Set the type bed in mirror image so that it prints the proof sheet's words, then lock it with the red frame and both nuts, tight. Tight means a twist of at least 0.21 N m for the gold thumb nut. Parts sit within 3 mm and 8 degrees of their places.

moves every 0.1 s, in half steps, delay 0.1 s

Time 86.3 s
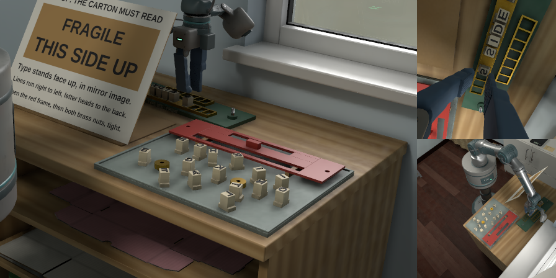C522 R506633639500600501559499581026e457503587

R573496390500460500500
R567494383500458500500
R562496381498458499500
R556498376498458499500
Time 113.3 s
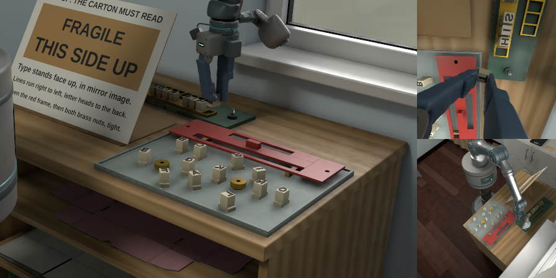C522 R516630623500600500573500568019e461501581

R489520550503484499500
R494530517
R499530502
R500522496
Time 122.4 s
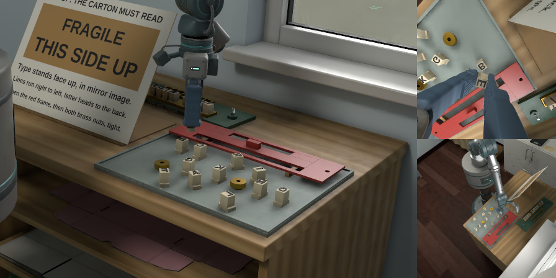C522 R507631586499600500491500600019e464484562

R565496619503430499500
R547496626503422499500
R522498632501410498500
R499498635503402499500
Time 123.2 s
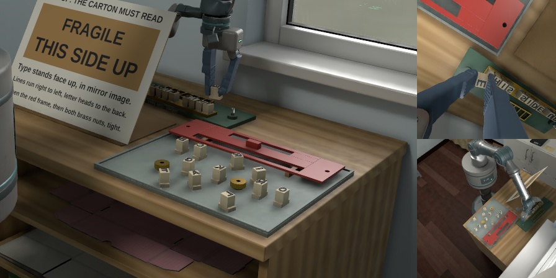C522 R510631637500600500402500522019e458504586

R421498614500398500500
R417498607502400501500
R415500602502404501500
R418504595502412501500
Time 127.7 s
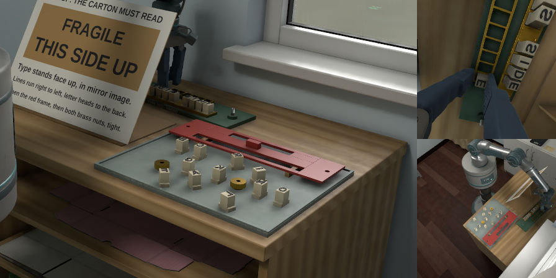C522 R483642671500600499434499425025e442522605

R498470495
R497458497
R506458487500510500500
R521462472500528500500
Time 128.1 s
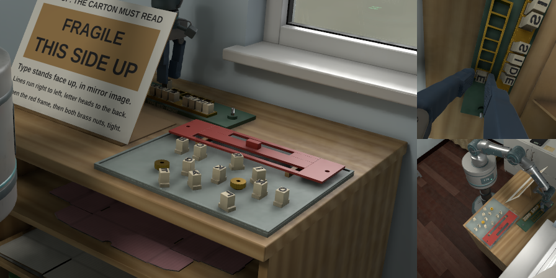C522 R483636670500600500433500426025e442516604

R546474446500556500500
R569484419500584500500
R583494397500606500500
R587496388500616500500
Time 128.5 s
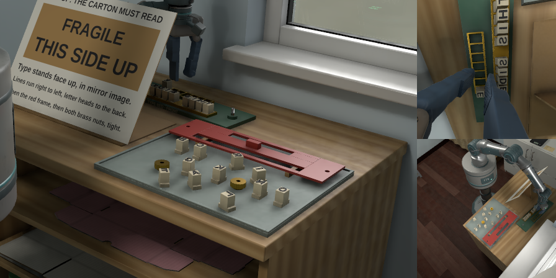C522 R496633656500600500405500470025e449509596

R583496384502620501500
R577496381502620501500
R569498375500620500500
R561498374498618499500
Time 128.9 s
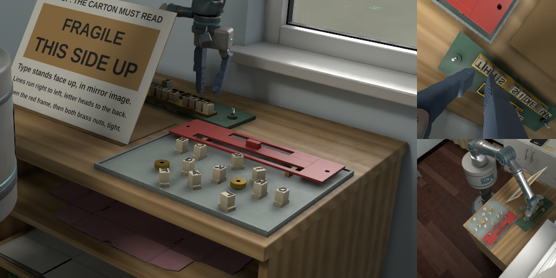C522 R513633630499600500420499560025e460504584

R550496369498618499500
R543496366501620498500
R535498362501620498500
R527498361500618500500
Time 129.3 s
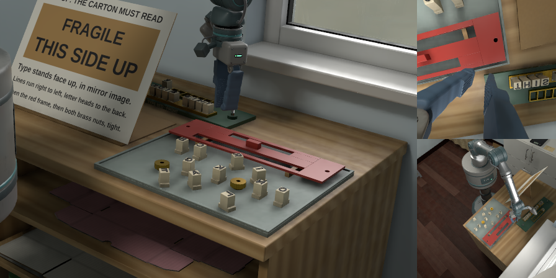C522 R521633606500600501481499598025e467497570

R519498360498618499500
R514498357498620499500
R508496355498620499500
R504496353498618499500
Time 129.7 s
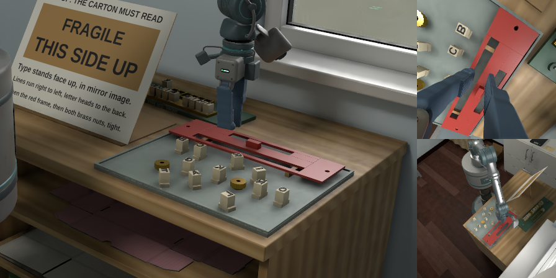C522 R524633578500600501560499580025e472490555

R501498356498618499500
R498500357498618499500
R496498356498618499500
R495498353497618501500
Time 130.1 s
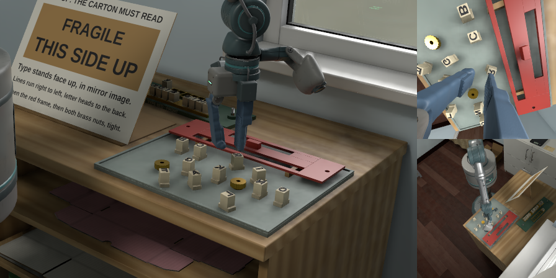C522 R524633549501600501600499509025e475486538

R495498355497616501500
R495500360497614501500
R495506379498598499500
R494512410498572499500
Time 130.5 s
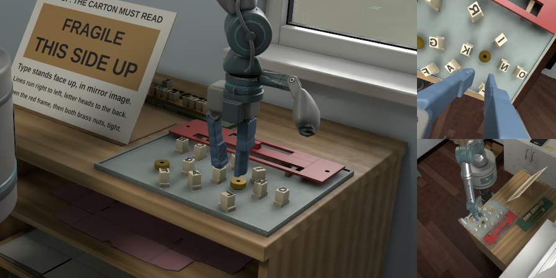C522 R523633521501600501577500436025e476485521

R495514447497542501500
R498506479497518501500
hold
hold
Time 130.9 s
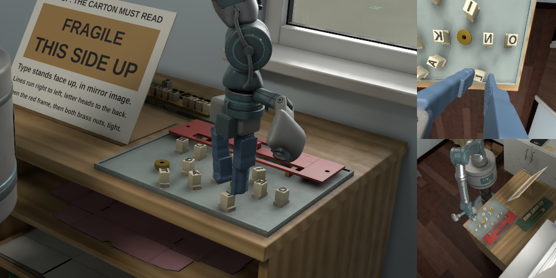C522 R523635514500600500563500422025e477487516

hold
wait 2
R497498503
hold
R497498503
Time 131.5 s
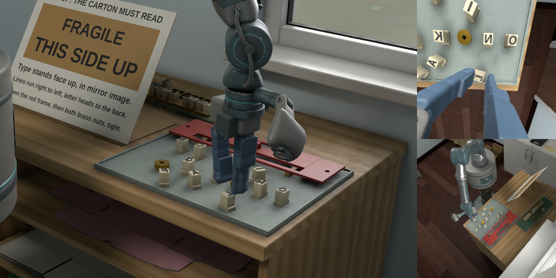C522 R523635515500600500564500423025e477487517

hold
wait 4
R497502503
R496510505500502500500
R496524505
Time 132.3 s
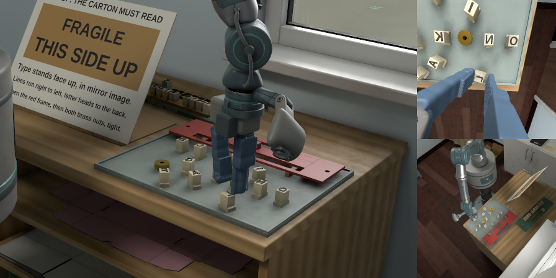C522 R523636515500600500564500423025e478487517

R497532503
R497528503
R497516503
hold
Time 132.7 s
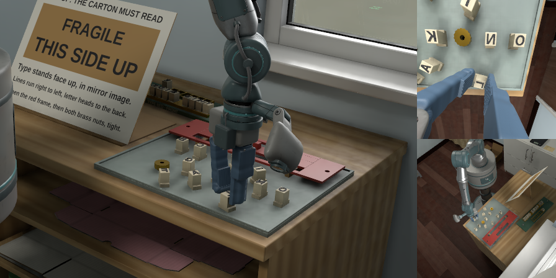C522 R522642516500600500563500422025e480492517

R497500501
hold
hold
hold
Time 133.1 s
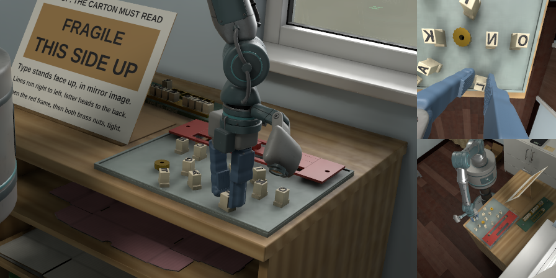C522 R522643516500600500563500422025e480492517

R497496501500500500489
hold
hold
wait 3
R498490499
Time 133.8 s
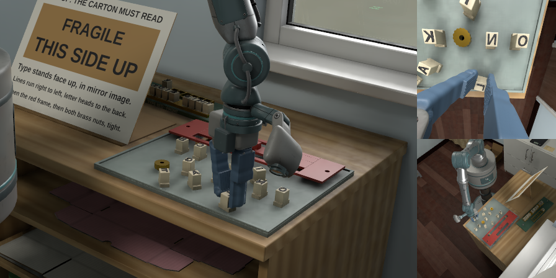C522 R522643516500600500563500422019e480492517

R496480498
R496464500
R497454501
R499452513500490500500
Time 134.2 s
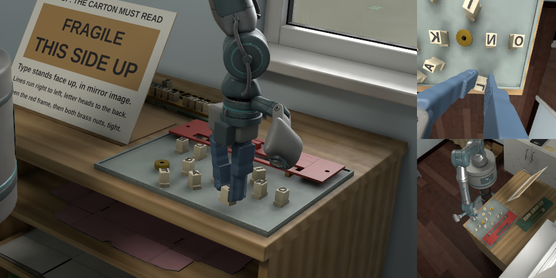C522 R523636516500600500563500422019e478488517

R499458532500472500500
R499470565500446500500
R501482601500416500500
R503492626500394500500
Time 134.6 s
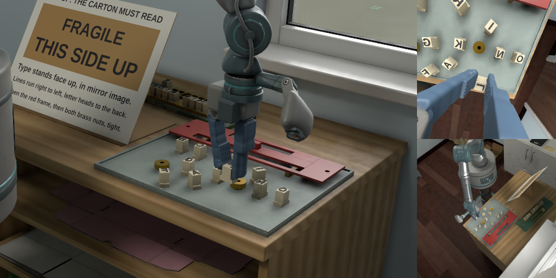C522 R523631527500600500586500449019e475484525

R502496637500384500500
R499498640502382501500
R499496640503382499500
R499496640503382499500
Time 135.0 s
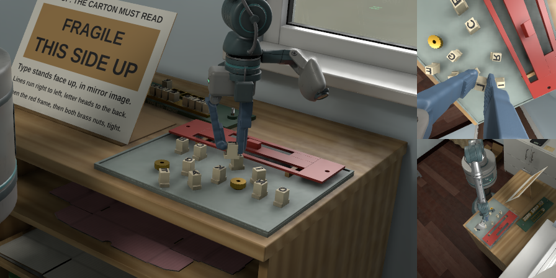C522 R524631555500600499596500528019e473486542

R497496639502382501500
R494498640502380501500
R493498639504380502500
R489498637504382502500
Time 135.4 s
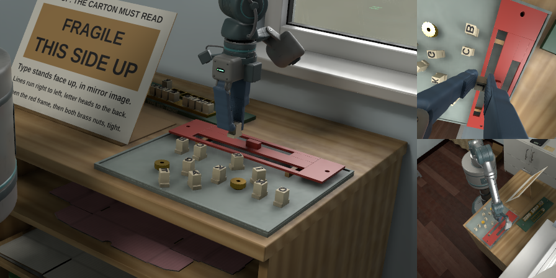C522 R523631586500600500533500594019e470490558

R483498635502382501500
R478498633502382501500
R472496632502380501500
R467496628502380501500
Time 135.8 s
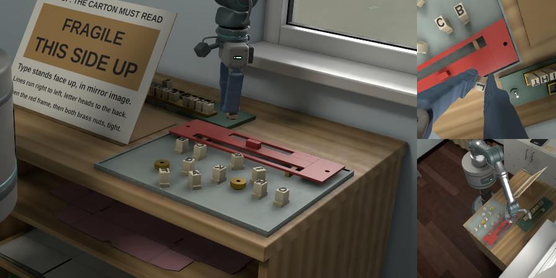C522 R519631613500600499452500588019e466497572

R460498624502382501500
R451498620502382501500
R442498619502382501500
R435496616502380501500
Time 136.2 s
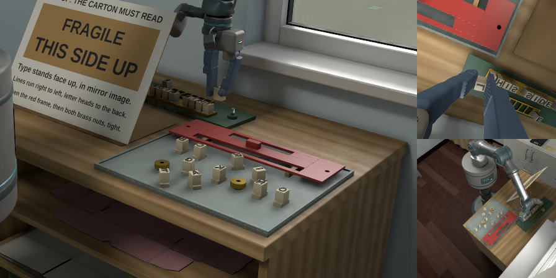C522 R509631637500600500403500524019e459503585

R428498612500380500500
R423498608500382500500
R421500603500386500500
R430504587500402500500
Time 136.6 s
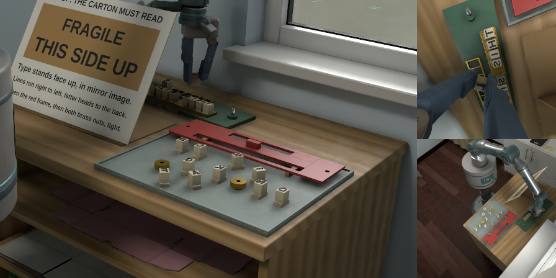C522 R494631659500600499416499446019e449509596

R448512562500426500500
R469522534502456501500
R485530513502480501500
R496530500
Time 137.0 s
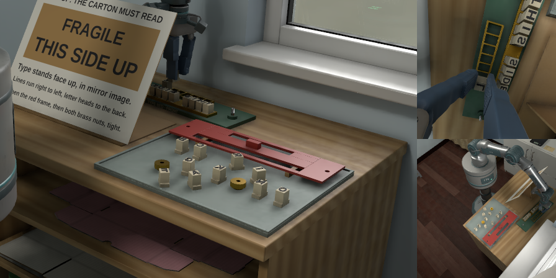C522 R489636666500600499434499425019e445516602

R499520497
R501508498
R501500498
hold
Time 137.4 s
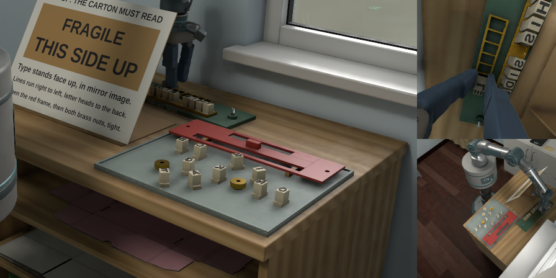C522 R489639667500600499434500425019e445518602

hold
hold
R500496496
R501496494
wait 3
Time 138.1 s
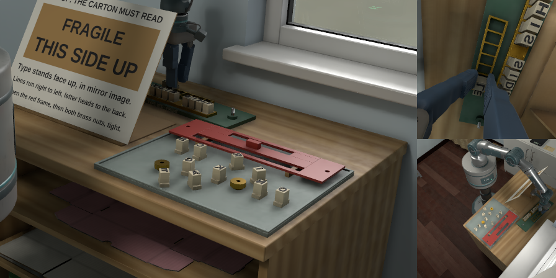C522 R489639666500600499434500425019e445518602

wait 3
R500500496
R500502496
R500508496
R500512496
R500512496
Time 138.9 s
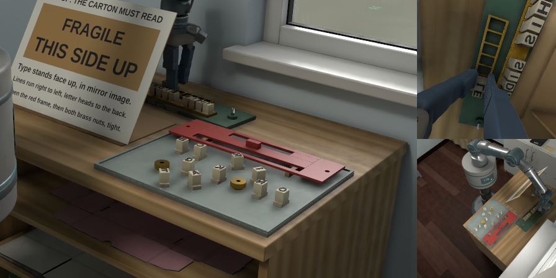C522 R489641666500600499434500425019e446519602

R499508497
hold
hold
hold
hold
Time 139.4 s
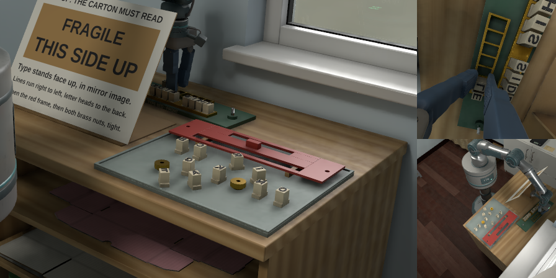C522 R489642666500600500434500425019e446521602

R499500497500500500510
R499500497500500500506
hold
hold
R498490495
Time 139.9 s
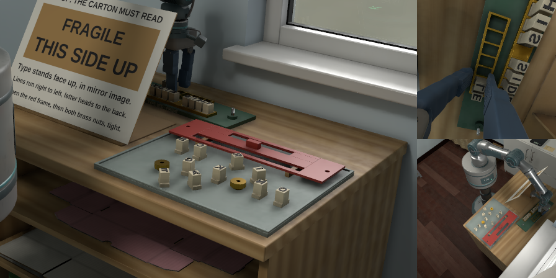C522 R489642666500600499434499425025e446521602

R498480495
R498468495
R498460495
R505460489500508500500
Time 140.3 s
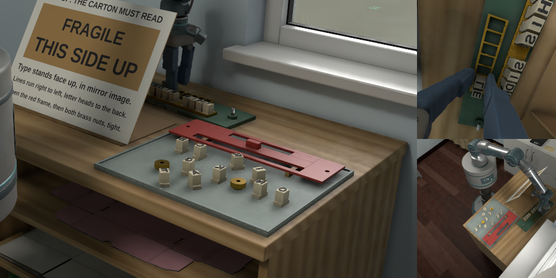C522 R489639666500600500434500425025e445516602

R518464475500522500500
R537474451500548500500
R558484425500576500500
R571494405502598501500
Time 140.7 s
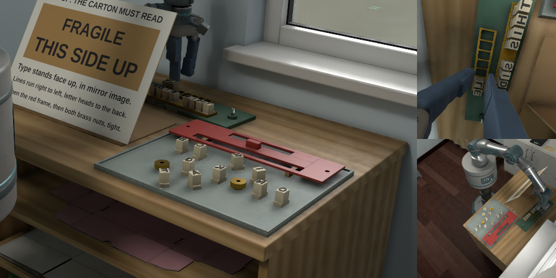C522 R494633660500600499419500442025e449510597

R577496392502608501500
R571496385502610501500
R566496381500608500500
R561498378500608500500
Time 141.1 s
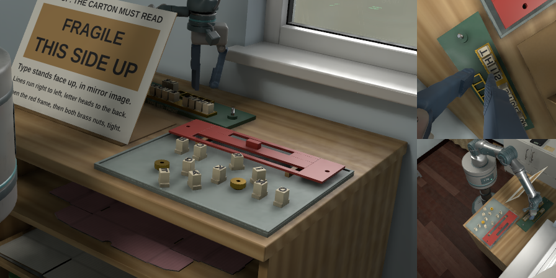C522 R510632635499600500402499521025e459504585

R556498376500606500500
R550496373500606500500
R546496372500604500500
R543498370498604499500
